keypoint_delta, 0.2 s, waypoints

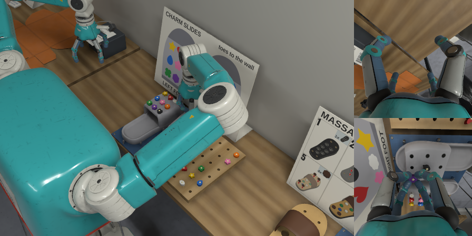R 38 963 946, -1 100 -1, -100 0 5, 13, tips 0 -13 123, 13 0 123, 0 14 123, -14 0 123. L -311 918 1188, -1 100 0, 67 0 -75, 109, tips 0 61 123, 61 0 123, 0 -61 123, -61 0 123. Base. Camera 1075, -1 73 69, 100 1 0

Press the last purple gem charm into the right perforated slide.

R493508510486500502513500501t500506497i490500495m500490496r510500495 L500499500503501496499500505t500501500i500500500m500500500r500500500 B500500499
